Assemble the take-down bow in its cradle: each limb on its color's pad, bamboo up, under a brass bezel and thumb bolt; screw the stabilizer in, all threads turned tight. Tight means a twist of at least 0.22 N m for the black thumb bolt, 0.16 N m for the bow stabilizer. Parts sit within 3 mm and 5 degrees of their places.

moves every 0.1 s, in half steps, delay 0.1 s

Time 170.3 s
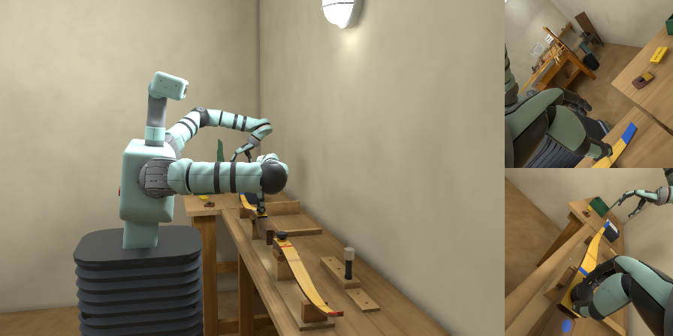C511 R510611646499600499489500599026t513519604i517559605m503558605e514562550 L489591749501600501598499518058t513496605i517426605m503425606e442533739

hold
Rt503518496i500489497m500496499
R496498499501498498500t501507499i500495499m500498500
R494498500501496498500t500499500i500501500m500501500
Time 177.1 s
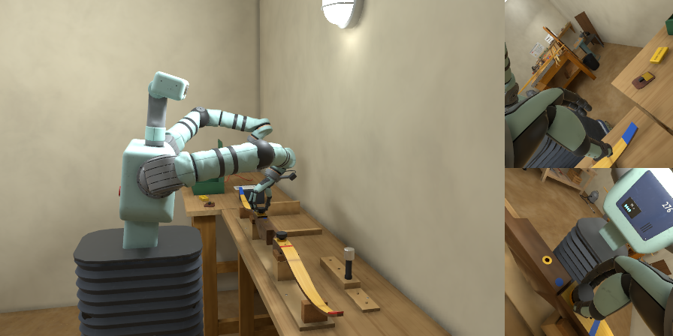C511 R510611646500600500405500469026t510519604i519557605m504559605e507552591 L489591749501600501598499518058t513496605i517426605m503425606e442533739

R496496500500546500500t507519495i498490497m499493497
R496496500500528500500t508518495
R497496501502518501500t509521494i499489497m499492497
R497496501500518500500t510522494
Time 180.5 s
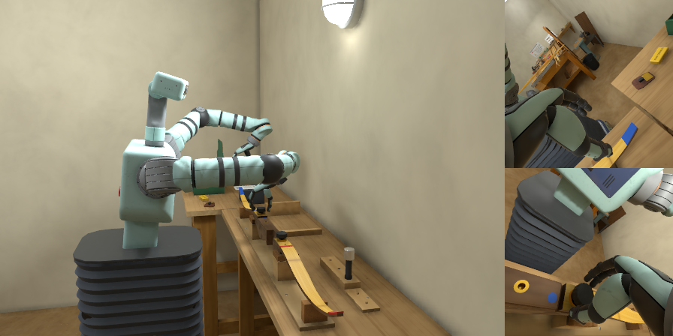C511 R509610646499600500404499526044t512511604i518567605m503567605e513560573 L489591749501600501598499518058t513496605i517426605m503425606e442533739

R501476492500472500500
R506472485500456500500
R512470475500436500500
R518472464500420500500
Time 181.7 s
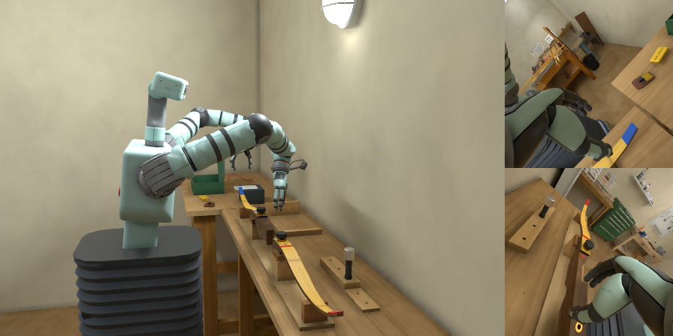C511 R528601618499600501485500401044t512511604i518567605m503567605e505531581 L489591749501600500598499518058t513496605i517426605m503425606e442533739

R554498412501408498500
R555498410501414498500
R554502412500422500500
R554502412500430500500
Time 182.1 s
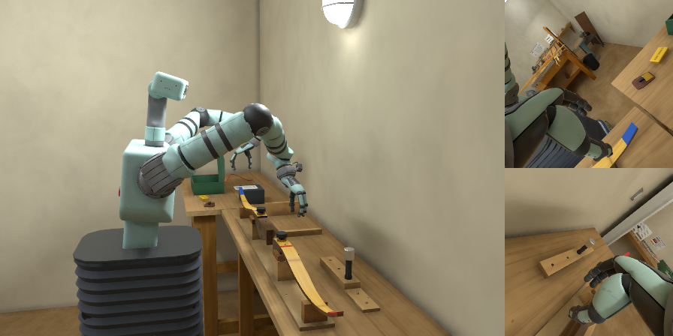C511 R540601600499600500550501413044t512511604i518567605m503567605e504523561 L489591749501600500598499518058t513496605i517426605m503425606e442533739

R555502410501434498500
R554504412501436498500
R554506412500438500500
R554508412500440500500
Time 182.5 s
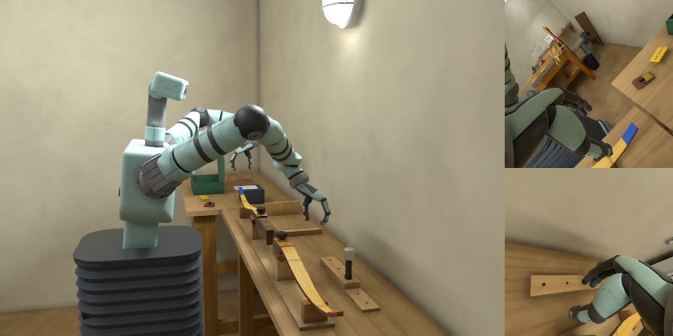C511 R554603579499600499588501453044t512511604i518567605m503567605e499524532 L489591749501600500598499518058t513496605i517426605m503425606e442533739

R554514412501446498500
R552518413503450499500
R549518420503456499500
R542516433501466498500
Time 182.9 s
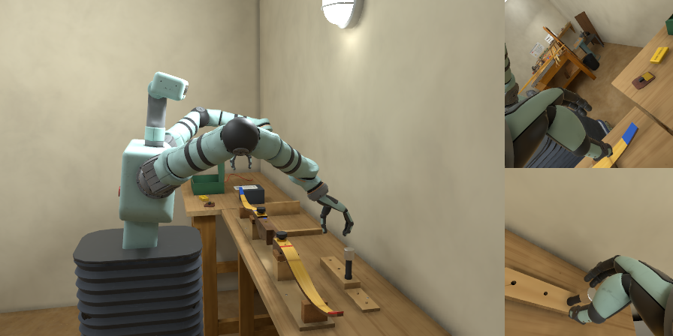C511 R565606562499600499599501486044t512511604i518567605m503567605e495529519 L489591749501600501598499518058t513496605i517426605m503425606e442533739

R530512452501476498500
R517508468503484499500
R508502486501492498500
hold
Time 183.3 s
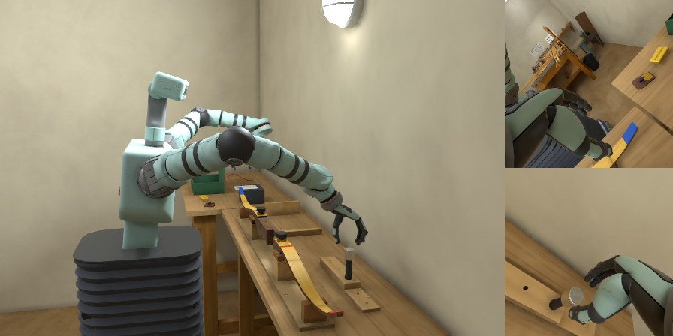C511 R571609553499600500600501503044t512511604i518567605m503567605e492535512 L489591749501600501598499518058t513496605i517426605m503425606e442533739

R498496499
hold
hold
R498504499
R498510499
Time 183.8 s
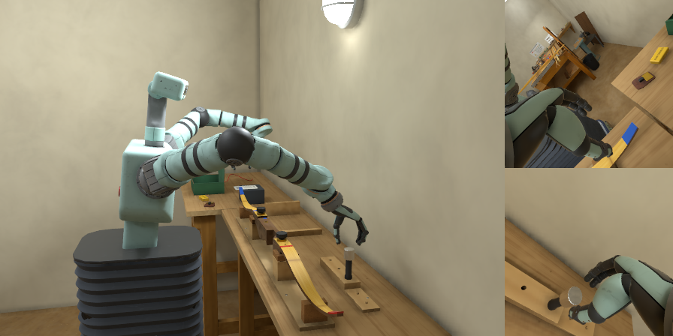C511 R571609553500600499600500503044t512511604i518567605m503567605e492535512 L489591749501600501598499518058t513496605i517426605m503425606e442533739

R498518499502500501500
R500526500
R500526500
R497522501501500498500
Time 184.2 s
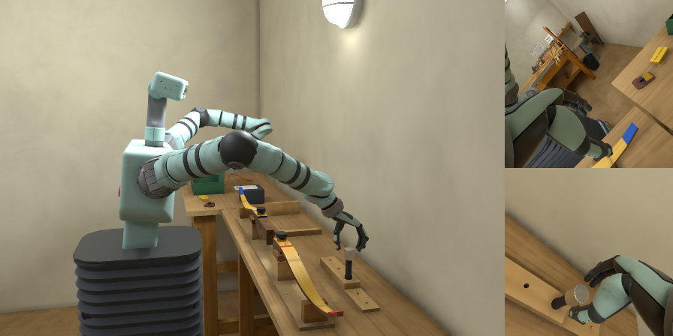C511 R571615553499600500600501503044t512511604i518567605m503567605e494537513 L489591749501600501598499518058t513496605i517426605m503425606e442533739

R496514499
R498506499
hold
hold
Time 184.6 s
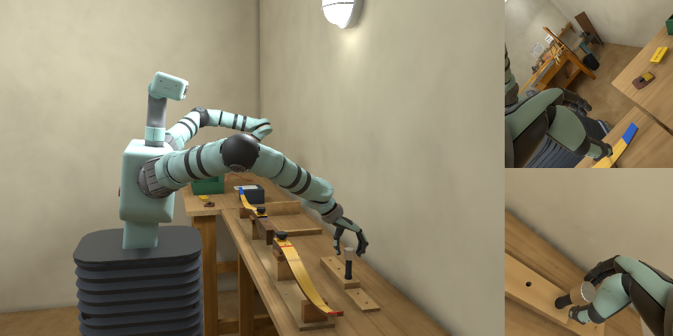C511 R571617553500600500600500503044t512511604i518567605m503567605e495539513 L489591749501600501598499518058t513496605i517426605m503425606e442533739

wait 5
Rt500506500i500495500m501495500
hold
Rt500506500i500495500m500495500
Rt500504500i500495500m500495500
Rt500504500i500495500m500495500
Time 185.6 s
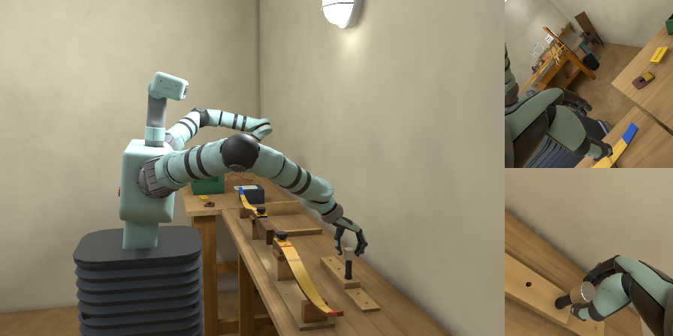C511 R571617553500600500600500503034t513516604i518562605m504563605e495539513 L489591749501600501598499518058t513496605i517426605m503425606e442533739

Rt500504500i500495500m500495500
Rt500504500i500495500m500495500
Rt500499500i500499500m500495500
Rt501507498i500496499m500498499
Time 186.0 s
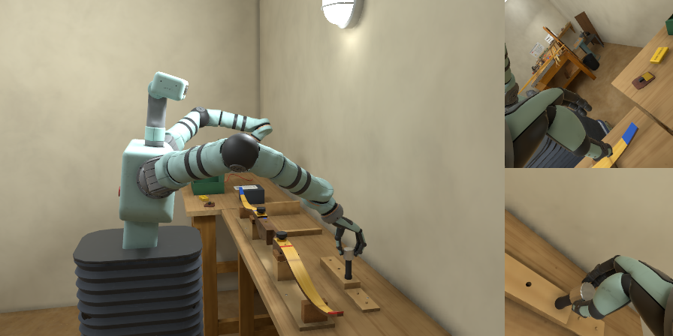C511 R571617553500600500600500503025t513519605i518557605m504557606e495539513 L489591749501600501598499518058t513496605i517426605m503425606e442533739

Rt501516496i499492498m500497498
Rt502522493i499488496m500495497
R497496501t501520494
Ri500487496m500492498
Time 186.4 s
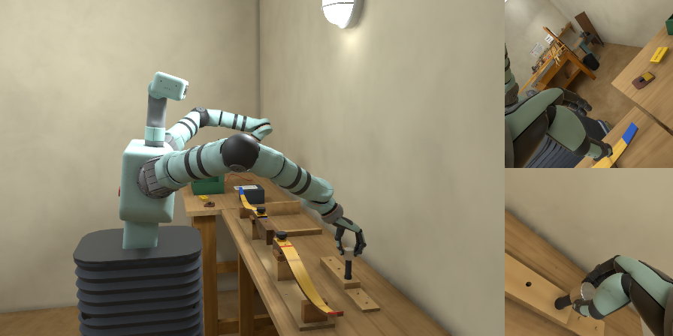C511 R571618553500600500600500503022t513522604i517556605m503557605e495539513 L489591749501600501598499518058t513496605i517426605m503425606e442533739

hold
R496496499
hold
hold
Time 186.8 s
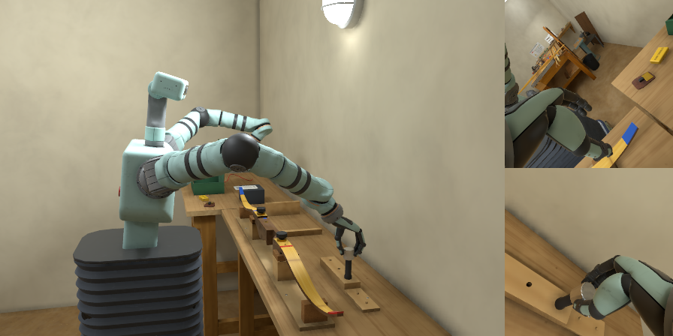C511 R571617554500600500600500503022t512521604i518556605m503556605e495538513 L489591749501600501598499518058t513496605i517426605m503425606e442533739

R498494499
R498488499
R498478499
R496466500
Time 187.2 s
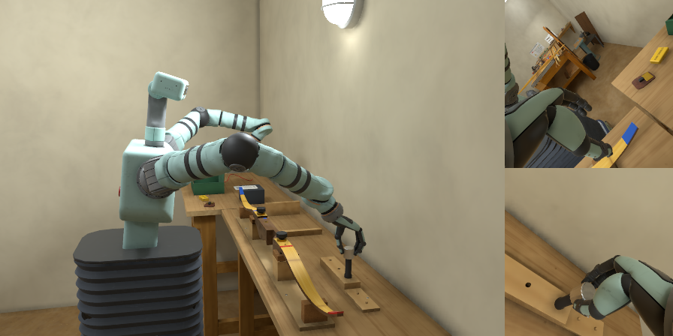C511 R571616553500600500600500503022t512521604i518556605m503556605e494538513 L489591749501600501598499518058t513496605i517426605m503425606e442533739

R491452505500498500500
R487440512500494500500
R476430523500490500500
R465426535500486500500
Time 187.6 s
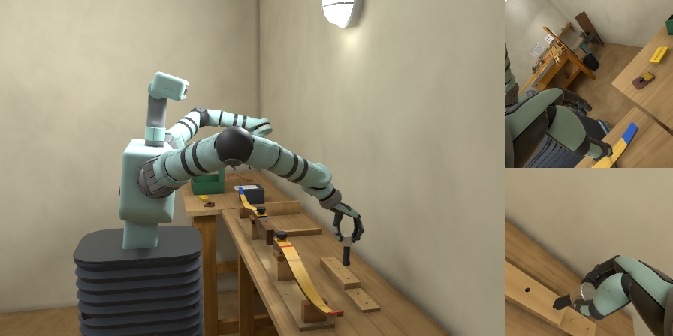C511 R569604556500600500600500507022t512521604i518556605m503556606e490533511 L489591749501600501598499518058t513496605i517426605m503425606e442533739

R455432549500480500500
R446440560500476500500
R443454568499472502500
R442466572501468503500e497480512
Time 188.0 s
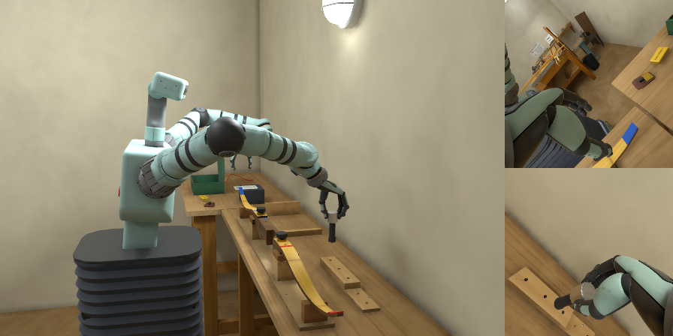C511 R558591569500600500597500524022t512521604i518556605m503556606e486528510 L489591749501600501598499518058t513496605i517426605m503425606e442533739

R442478576502466501500
R441486580502466501500
R440488582499464502500
R439488583500464500500
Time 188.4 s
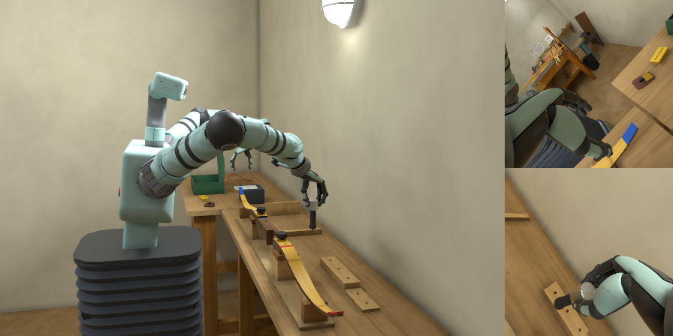C511 R547588584500600500589500545022t512521604i518556605m503556606e486525512 L489591749501600501598499518058t513496605i517426605m503425606e442533739

R440490582502464501500
R440490582502464501500
R438490581502464501500e522484543
R436492580502464501500
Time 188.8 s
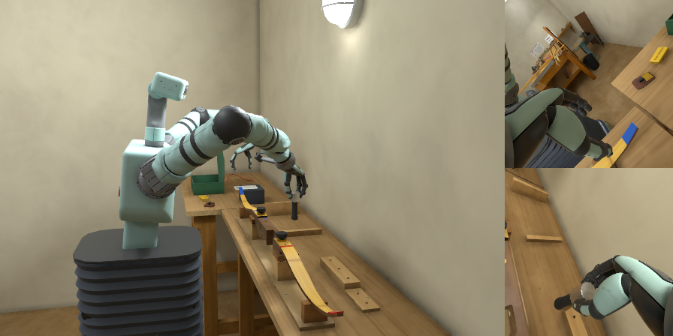C511 R533586604500600500572500570022t512521604i518556605m503556606e491521520 L489591749501600501598499518058t513496605i517426605m503425606e442533739

R436494580502466501500
R435498578502470501500
R438500570502474501500
R444502560502478501500
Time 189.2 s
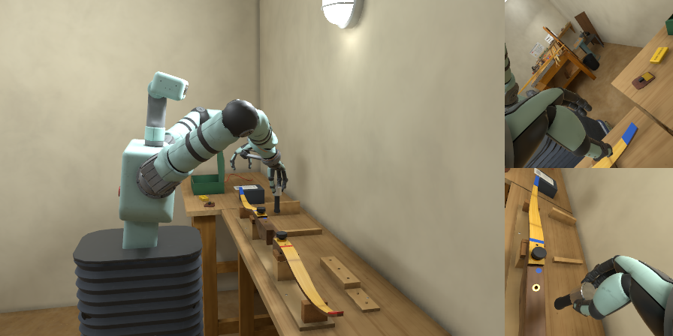C511 R519586621500600500554500584022t512521604i518556605m503556606e495519531 L489591749501600501598499518058t513496605i517426605m503425606e442533739

R458500541501484503500
R473500524502490501500t502519495i498487496m501492497
R487498510
hold
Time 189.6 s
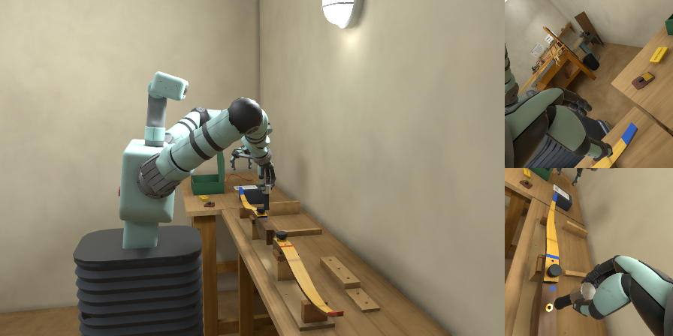C511 R513586627500600501547499588022t512521604i517556605m503556605e497518536 L489591749501600501598499518058t513496605i517426605m503425606e442533739

R497498497500500500500
hold
hold
R499502497
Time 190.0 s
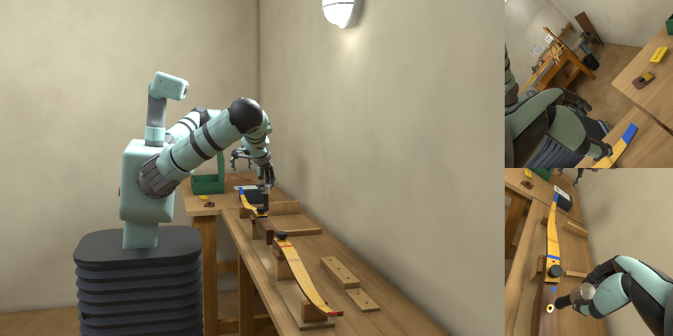C511 R513586627500600501547500588022t513521604i517556605m503556605e497518536 L489591749501600501598499518058t513496605i517426605m503425606e442533739

R497510497
R498520495e505504509
R498528495
R496526494498500499500
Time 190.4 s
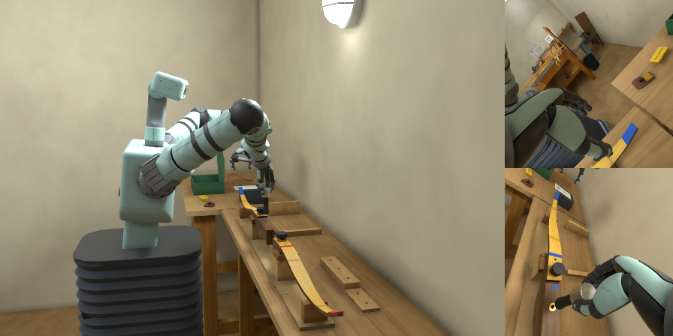C511 R513590627500600501547499588022t513521605i517556605m503556605e498519537 L489591749501600501598499518058t513496605i517426605m503425606e442533739

R495522496
R497514497
R499506497
hold
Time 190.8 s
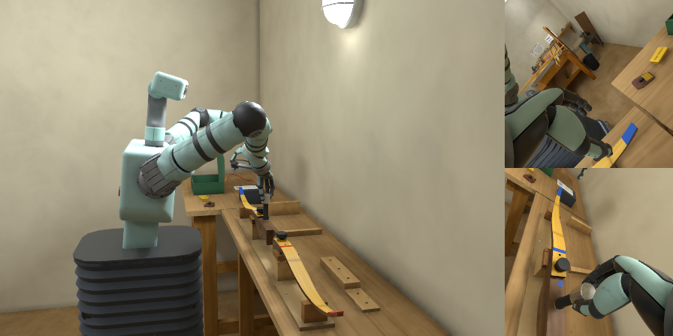C511 R513595627500600500547500588022t513521605i517556605m503556605e500521538 L489591749501600501598499518058t513496605i517426605m503425606e442533739

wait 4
R498498495
hold
hold
hold
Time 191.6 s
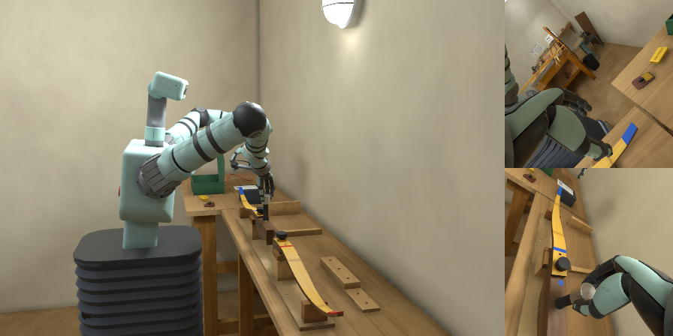C511 R513595626500600500547500588022t513521605i517556605m503556605e500521538 L489591749501600501598499518058t513496605i517426605m503425606e442533739

hold
R498498499
R498500499502500501500
R498500499
R499500497t501520494
R499500497
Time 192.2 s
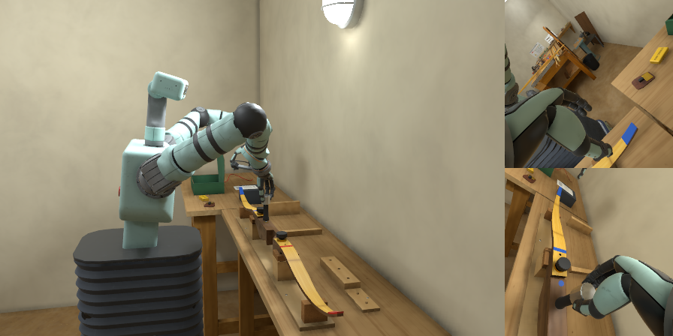C511 R513596627500600500547500588022t513521605i517556605m503556605e500522538 L489591749501600501598499518058t513496605i517426605m503425606e442533739

hold
R496498499
hold
hold
R497492497
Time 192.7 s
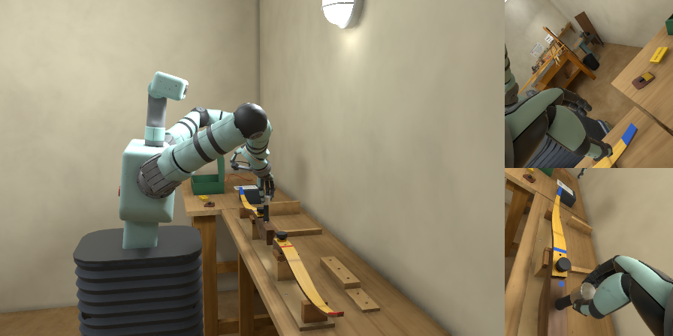C511 R513596627500600500547500588022t512521604i517556605m503556605e500522538 L489591749501600501598499518058t513496605i517426605m503425606e442533739

R496486499
R498476499
R498464499
R496462499
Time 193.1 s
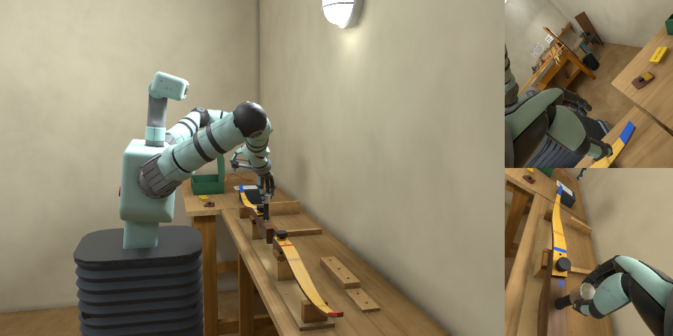C511 R513594627500600500547500588022t512521604i517556605m503556606e500521538 L489591749501600501598499518058t513496605i517426605m503425606e442533739

R494468498
R499476497
R501482498
hold
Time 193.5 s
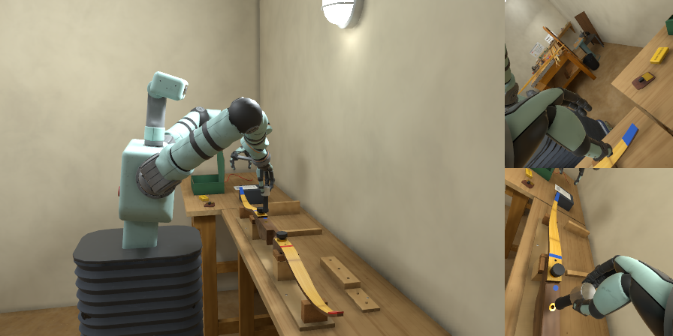C511 R513588627500600500547500588022t512521604i517556605m503556606e497518536 L489591749501600501598499518058t513496605i517426605m503425606e442533739

R499494497
hold
hold
R497504497
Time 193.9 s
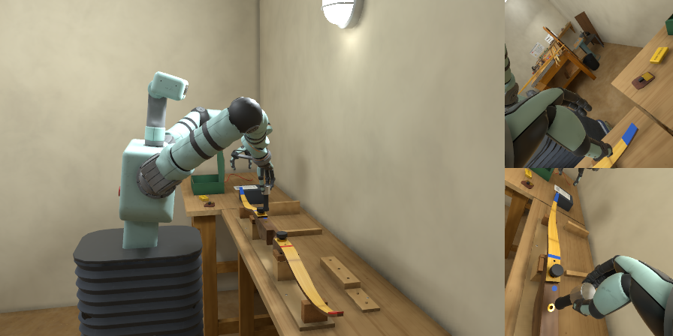C511 R513587627500600500547500588022t512521604i517556605m503556606e497518536 L489591749501600501598499518058t513496605i517426605m503425606e442533739

R497510497
R497520497
R497526497t500519494m501492496
R497524497
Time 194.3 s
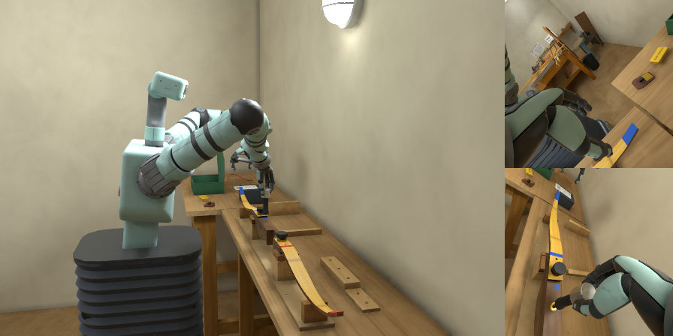C511 R513591627500600500547500588022t512521604i517556605m503556605e498519537 L489591749501600501598499518058t513496605i517426605m503425606e442533739

R497520497
R497512497
R499506497
hold
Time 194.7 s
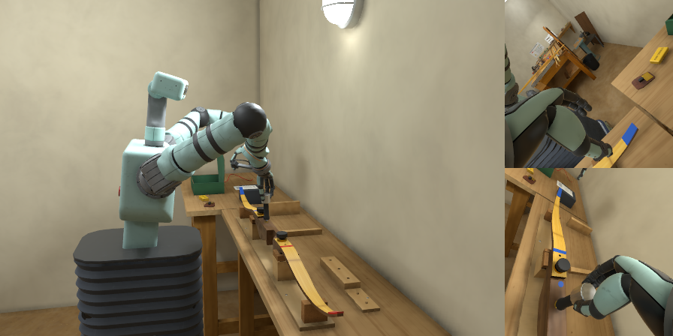C511 R513595627500600500547500588022t511521604i517556605m503556605e500521537 L489591749501600501598499518058t513496605i517426605m503425606e442533739

hold
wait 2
R498498499498500499500
R498500499
R499500497
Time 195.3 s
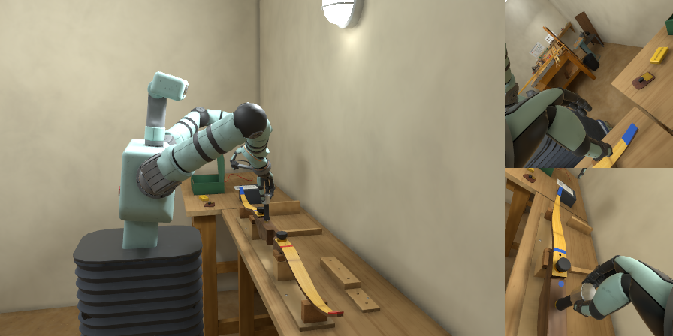C511 R513595627500600499547501588022t511521604i517556605m503556605e500522538 L489591749501600501598499518058t513496605i517426605m503425606e442533739

R499502497
Rt503520494i500488496
R497500497
hold
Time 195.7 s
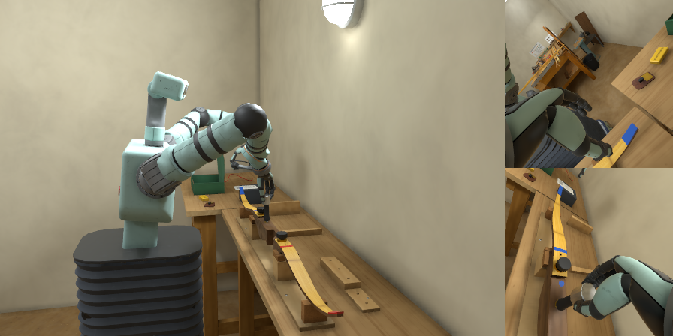C511 R513596627500600499547501588022t511521604i517556605m503556605e500522538 L489591749501600501598499518058t513496605i517426605m503425606e442533739

hold
hold
R499494497
R499486497
R498476499
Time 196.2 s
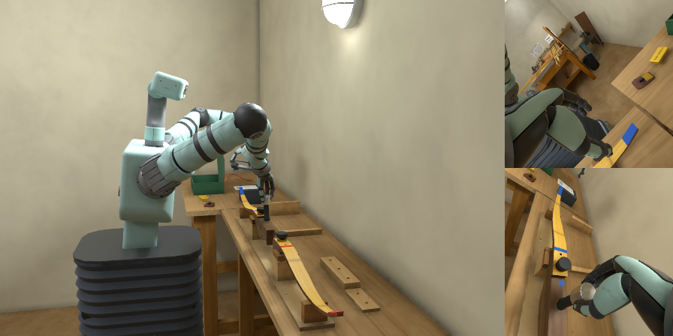C511 R513596627500600499547501588022t512521604i518556605m503556605e500522538 L489591749501600501598499518058t513496605i517426605m503425606e442533739

R496470499
R496468499
R499468497e488484497
R499474497m500493498
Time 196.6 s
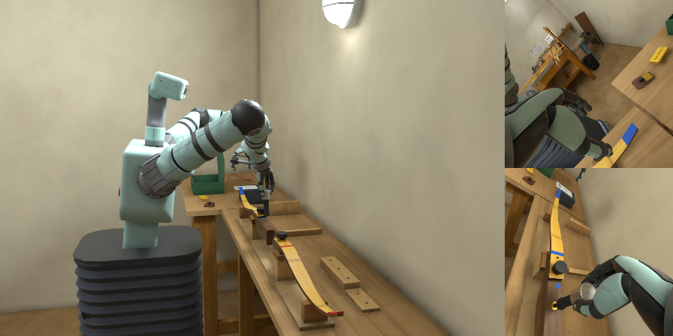C511 R513591627500600499547501588022t512521604i518556605m503556605e499519537 L489591749501600501598499518058t513496605i517426605m503425606e442533739

R499482497
R499490497
R497494497
hold
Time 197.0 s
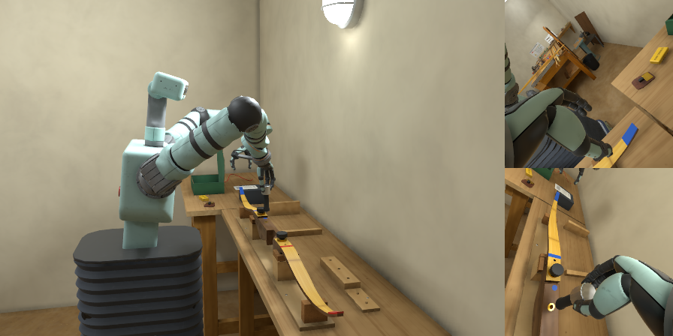C511 R513587627500600499547501588022t512521604i518556605m503556605e497517537 L489591749501600501598499518058t513496605i517426605m503425606e442533739

hold
R496504499
R496510499
R497520497502500501500
